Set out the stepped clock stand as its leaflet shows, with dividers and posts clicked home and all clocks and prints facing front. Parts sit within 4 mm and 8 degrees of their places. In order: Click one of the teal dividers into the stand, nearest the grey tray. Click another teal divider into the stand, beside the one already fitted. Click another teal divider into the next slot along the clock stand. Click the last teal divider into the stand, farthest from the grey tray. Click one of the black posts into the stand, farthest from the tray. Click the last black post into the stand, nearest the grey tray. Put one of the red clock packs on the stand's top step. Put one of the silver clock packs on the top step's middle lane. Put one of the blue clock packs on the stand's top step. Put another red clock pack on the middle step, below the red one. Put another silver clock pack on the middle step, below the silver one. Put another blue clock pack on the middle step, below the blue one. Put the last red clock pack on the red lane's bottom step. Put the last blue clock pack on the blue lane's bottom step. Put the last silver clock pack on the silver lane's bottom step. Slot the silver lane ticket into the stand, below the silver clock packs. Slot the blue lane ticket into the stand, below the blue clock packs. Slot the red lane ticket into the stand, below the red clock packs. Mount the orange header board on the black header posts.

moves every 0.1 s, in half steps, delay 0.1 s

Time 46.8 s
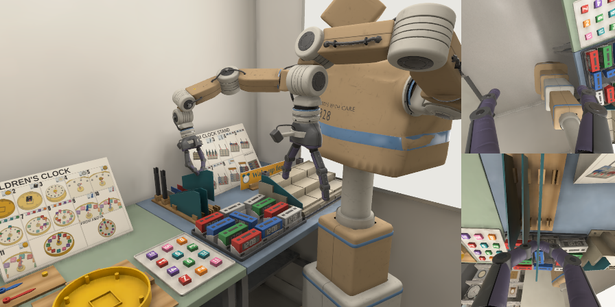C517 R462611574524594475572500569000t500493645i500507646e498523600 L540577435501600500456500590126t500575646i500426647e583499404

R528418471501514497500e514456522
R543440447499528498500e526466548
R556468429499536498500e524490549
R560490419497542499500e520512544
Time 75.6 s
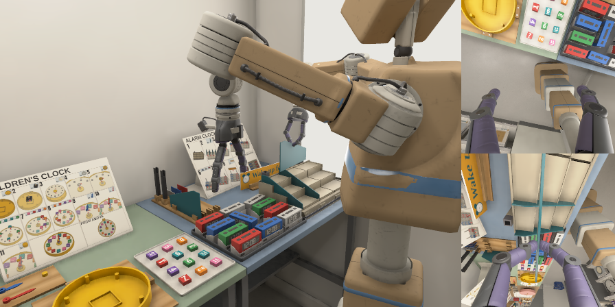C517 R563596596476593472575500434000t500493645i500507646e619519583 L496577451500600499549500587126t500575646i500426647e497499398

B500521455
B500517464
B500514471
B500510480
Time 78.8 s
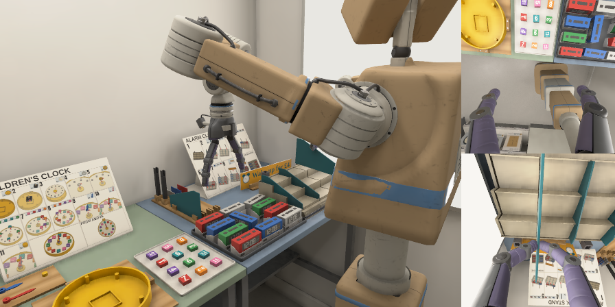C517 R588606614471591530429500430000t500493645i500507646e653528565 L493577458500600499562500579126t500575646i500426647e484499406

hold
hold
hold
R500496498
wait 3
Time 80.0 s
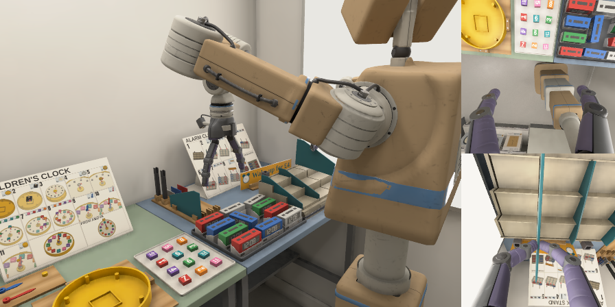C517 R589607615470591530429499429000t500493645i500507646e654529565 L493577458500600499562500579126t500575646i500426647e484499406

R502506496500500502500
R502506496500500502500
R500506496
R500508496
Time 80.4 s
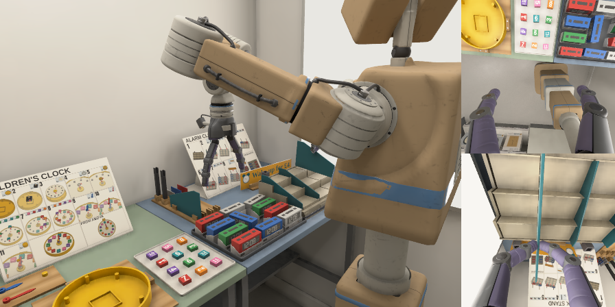C517 R589610615468590529430498429000t500493645i500507646e655530564 L493577458500600499562500579126t500575646i500426647e484499406

R500506496
R500506498
R500506496
R500504496
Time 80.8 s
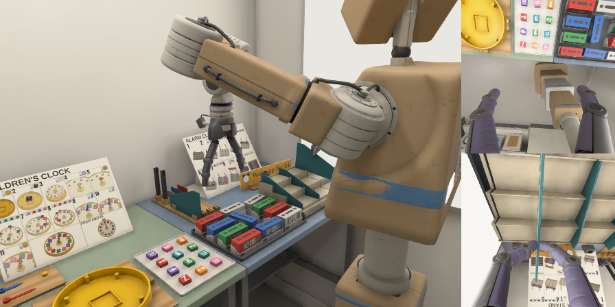C517 R589612615468590530430498429000t500493645i500507646e654531565 L493577458500600499562500579126t500575646i500426647e484499406

R500500496
hold
hold
R498510500t500522487i500468480
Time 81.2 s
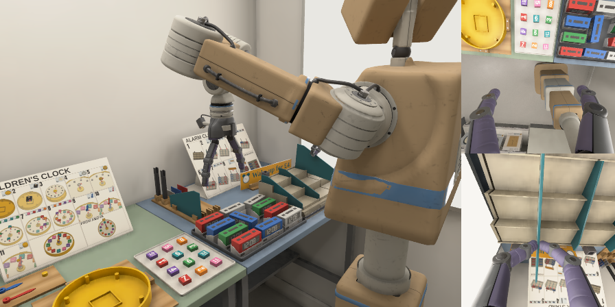C517 R589613615468590530430499429000t500493645i500507646e654531565 L493577458500600499562500579126t500575646i500426647e484499406

R494524503t500528481i500461471
R496534504i500460470
R498538500
R500542498
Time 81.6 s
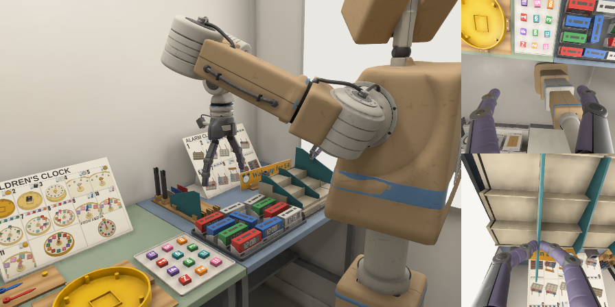C517 R588620616468590529430498429000t500494645i500507646e651534566 L493577458500600500562500579126t500575646i500426647e484499406

R500538498500500500500
R498534500496500496500
R496526502493500493500
R496522500493500493500
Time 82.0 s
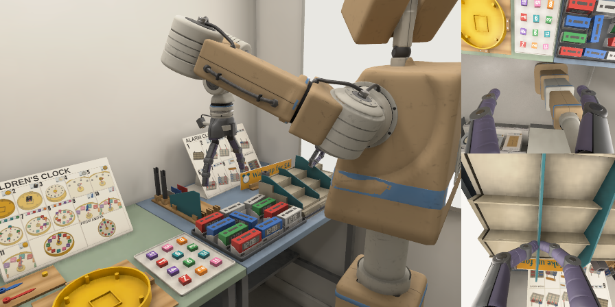C517 R587628616469591528430498429000t500494645i500507646e647536566 L493577458500600500562500579126t500575646i500426647e484499406

R496520498497500494500
R500516498
R500510498
R500506496500502500500
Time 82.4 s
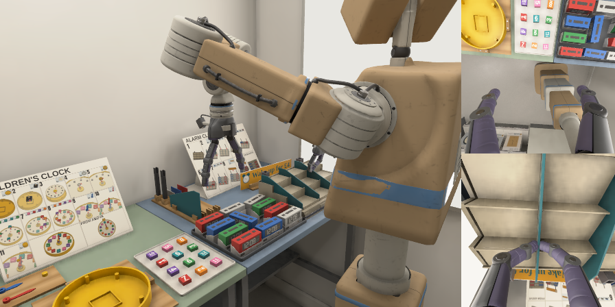C517 R587633617473593524430498429000t500494645i500507646e641539567 L493577458500600499562500579126t500575646i500426647e484499406

R500508496
R500512498
R500514496
R500516496
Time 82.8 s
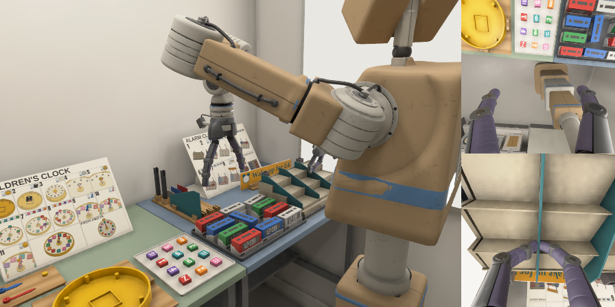C517 R587634617473593525429498430000t500494644i500507646e640540567 L493577457500600500562500579126t500575646i500426647e484499406

hold
hold
R500512498
hold
R500506498
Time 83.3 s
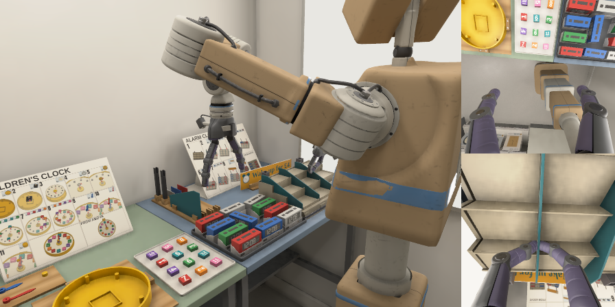C517 R587634617473593525429498430000t500494644i500507645e640540567 L493577457500600500562500579126t500575646i500426647e484499407

R500500498
R500494498
R500488498
R498488498
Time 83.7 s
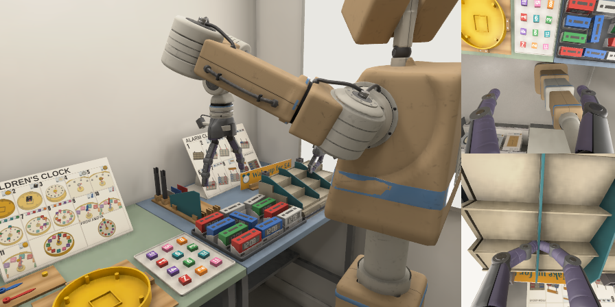C517 R587634617474593524429498429000t500494644i500507646e641539567 L493577458500600499561500579126t500575646i500426647e484499406

hold
hold
R498492498t500515493i500477488
Rt500501500i500499500
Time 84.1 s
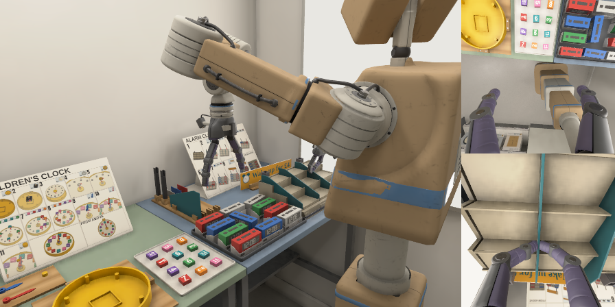C517 R587634617474593524429498429000t500493644i500507646e641539567 L493577458500600500562500579126t500575646i500426647e484499406

Rt500498500i500502500
Rt500496499i500504499
R498496500i500503499
Ri500503500
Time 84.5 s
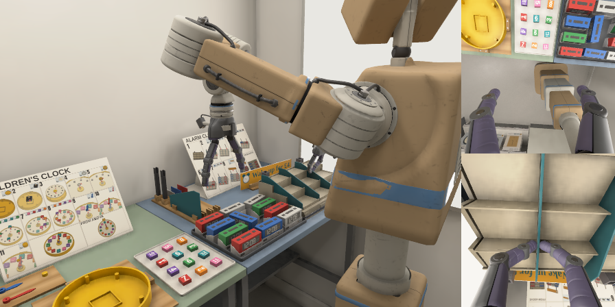C517 R587634617473593524429498429004t500490645i500510646e641539567 L493577458500600500562500579126t500575646i500426647e484499406

Rt500499500i500503500
R503496494t500498501i500503501
Rt500497502
R502486496i500502501
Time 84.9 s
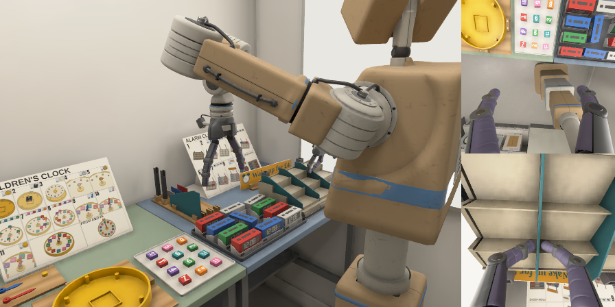C517 R587634617473593524429498429010t500487645i500514646e641539567 L493577458500600499562500579126t500575646i500426647e484499406

R500470496t500498501
R499454494500498500500e502474502
R495444487498494500500t500499500
R488448479498482498500
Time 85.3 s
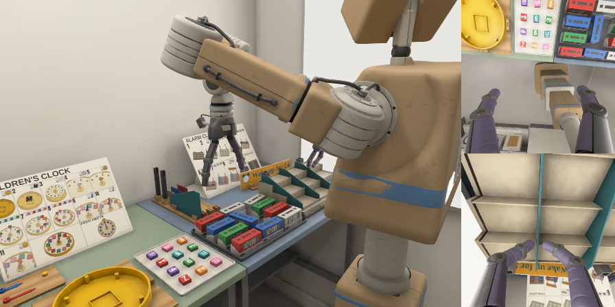C517 R586627616473593524430498429013t500485646i500514647e642536567 L493577458500600499562500579126t500575646i500426647e484499406

R483468472498460496500
R477484469498448496500
R475490469498452496500
R479492472498460496500
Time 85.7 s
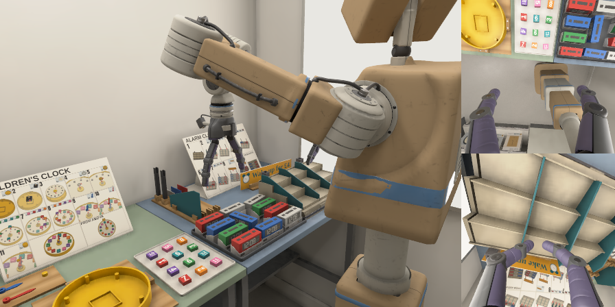C517 R582621611470594515454499411013t500485646i500515647e642532567 L493577458500600499562500579126t500575646i500426647e483499406

R486494476498470498500
R492496483498482500500
R497496492500492500500
R500496496500498500500
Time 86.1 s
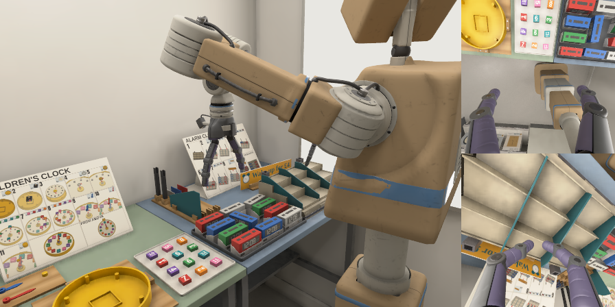C517 R579621607469595508471498404013t500485646i500515647e639531568 L493577458500600499562500579126t500575646i500426647e483499406

hold
hold
B500499502
B500496508
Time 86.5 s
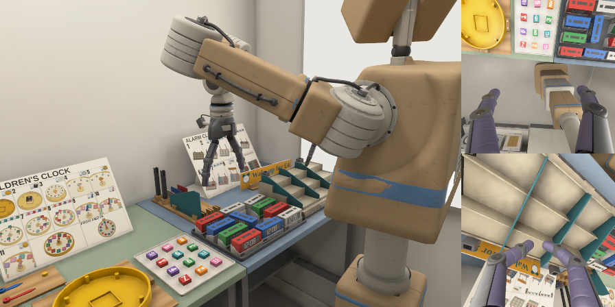C517 R579621607469595508472498404013t500485646i500515647e639531568 L493577458500600500561500579126t500575646i500426647e484499406

B501492516
B501488525
B501483535
B502479543
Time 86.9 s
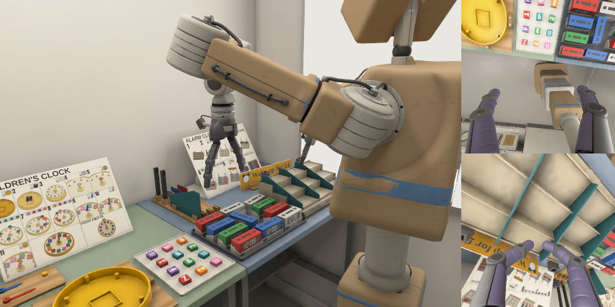C517 R569621610468595505479498402013t500485646i500515647e632531575 L494577454500600500555500583126t500575646i500426647e489499402

B503476549
B503472557
B504469564
B504467568
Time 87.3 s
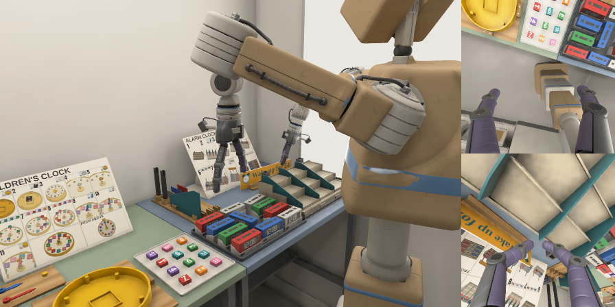C517 R546621614468595500496498400013t500485646i500515647e614531590 L499577448500600500540500591126t500575646i500426647e502499396

B504465573
B505462578
B505461578
B506460581
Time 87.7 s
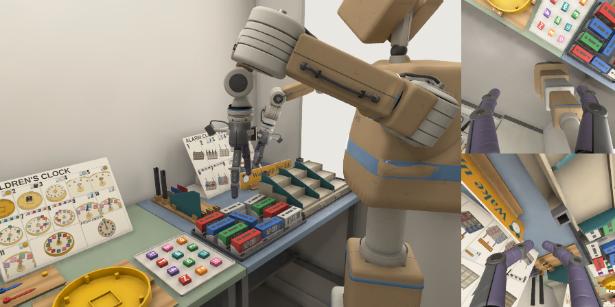C517 R519621613469595493516498401013t500485646i500515647e593531602 L505577441500600500522500598126t500575646i500426647e516499391

B506460582
B505461582
B505462580
B505462577
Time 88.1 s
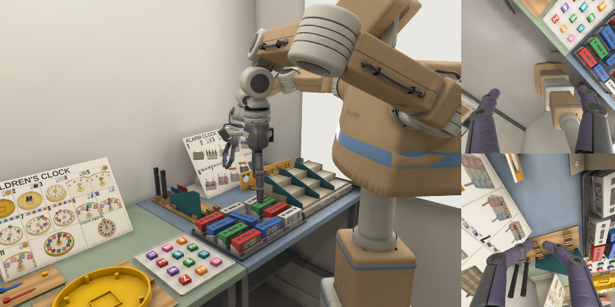C517 R486621605471595486539498408013t500485646i500515647e561531612 L515577435500600500497500600126t500575646i500426647e538499389

B505463576
B505466570
B504469564
B503472558
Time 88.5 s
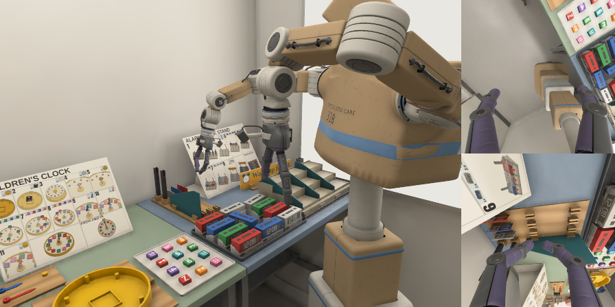C517 R456621590476595479560498420013t500485646i500515647e523531614 L525577432500600500473500596126t500575646i500426647e561499393

B503474553
B502478545
B502482537
B501487527
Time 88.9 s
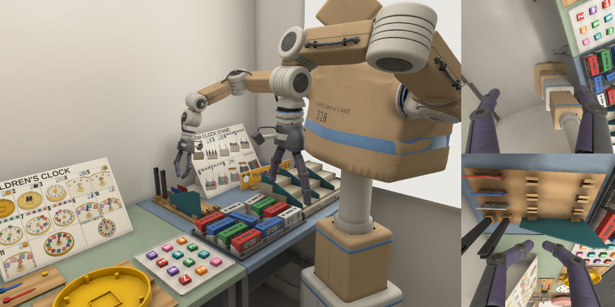C517 R442621578478595476570498429013t500485646i500515647e507531612 L531577431500600500461500592126t500575646i500426647e571499396

B501491519
B500495510
hold
hold
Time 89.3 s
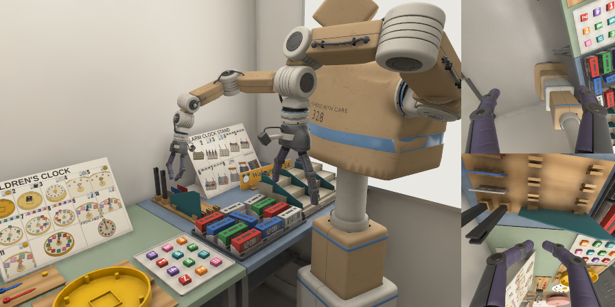C517 R437621573480595475574498432013t500485646i500515647e499531610 L533577430500600500456500590126t500575646i500426647e576499399

hold
hold
hold
hold
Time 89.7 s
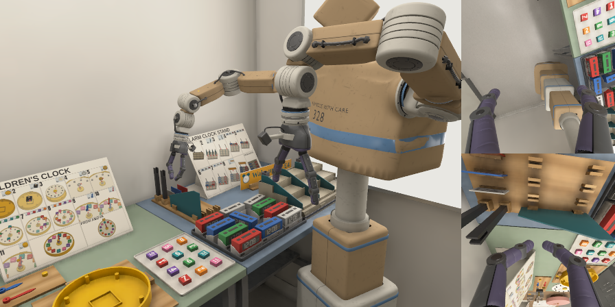C517 R437621574480595475574498432013t500485646i500515647e499531610 L533577430500600500456500590126t500575646i500426647e576499399

hold
R510494492502484499500
R515492484502468499500
R523492475504454499500
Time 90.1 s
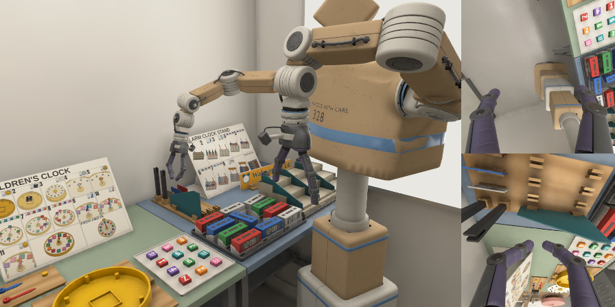C517 R439620572483595474581499441013t500485646i500515647e498531609 L533577430500600500456500590126t500575646i500426647e576499399

R528492471504442499500
R526490471504436499500
R525490474506434498500
R525490480506436500500
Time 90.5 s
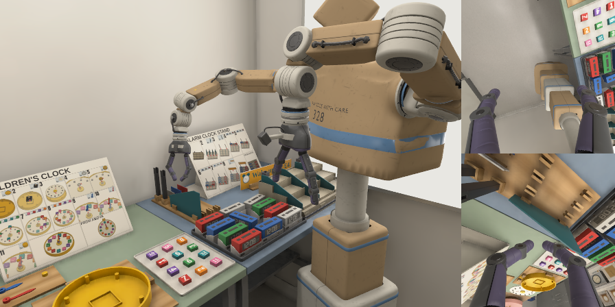C517 R443620567495596472597499478013t500485646i500515647e496529605 L533577430500600500456500590126t500575646i500426647e576499399

R524490483504436501500
R521490488505436502500e485498454
R517490489505436502500e481500454
R516492492505436502500e483500449
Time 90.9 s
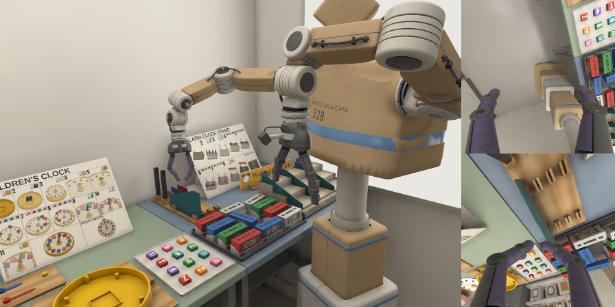C517 R448618563508597477595500532013t500485646i500515647e492527595 L533577430500600500456500590126t500575646i500426647e575499399

R513494495505438502500e486506450
R511498494505446502500e489508451
R509508497505458502500
R508518497503476501500
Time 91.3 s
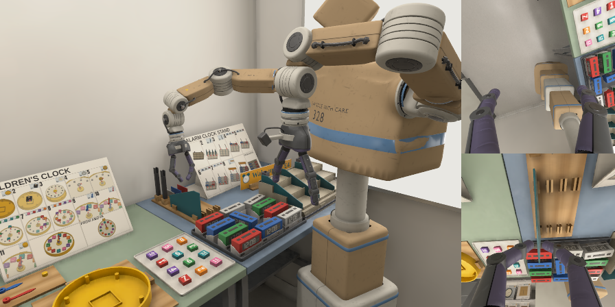C517 R449618563513598484577500564013t500485646i500515647e490528588 L533577430500600500456500590126t500575646i500426647e576499399

R506528500
R504518501
hold
hold
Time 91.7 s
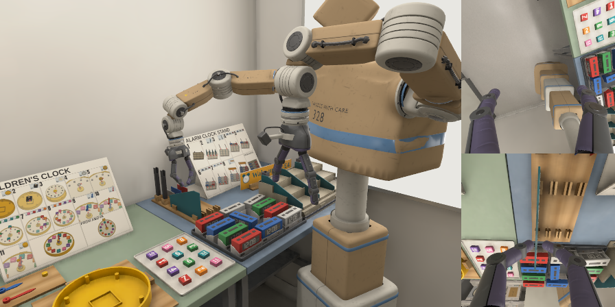C517 R450623563515598485572499569013t500485646i500515647e490530585 L533577430500600500456500590126t500575646i500426647e576499399

R506496498
hold
hold
hold
R504510494
